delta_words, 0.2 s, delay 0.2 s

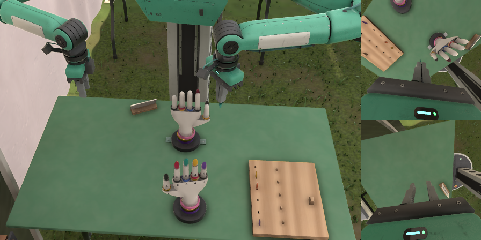R -309 896 1015, 1 100 1, 7 -1 100, 31. L 112 840 916, -2 100 2, -58 -3 82, 1. Base. Camera 1094, 0 71 70, 100 1 0

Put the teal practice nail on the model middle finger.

R right 0 tipaway 0 L left 66 up 46 away 40 cw 29 tipleft 2 close 1 B500500500
